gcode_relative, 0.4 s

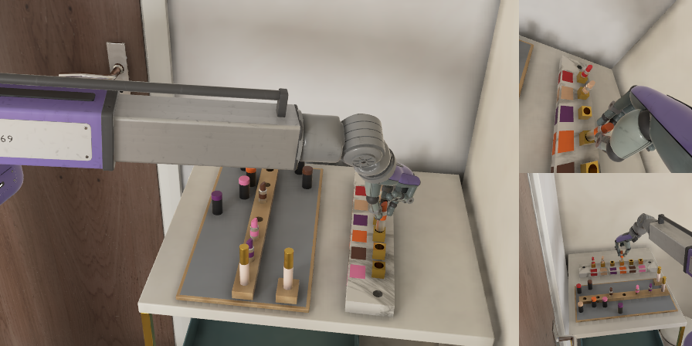R 728 434 912, 0 0 -100, 39 92 0, 8, tips 15 37 121, 23 60 122, 6 59 123, -8 29 65, -17 31 56. Base. Camera 874 -530 1619, -31 77 -55, 93 37 0

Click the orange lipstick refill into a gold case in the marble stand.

G91 G1 X-0.7 Y0.0 Z-9.4 A0.0 B0.0 C0.0 S0.0
M100 (thumb) -0.3 -3.1 1.5
M100 (index) 0.9 3.4 1.5
M100 (middle) 0.5 1.3 0.5
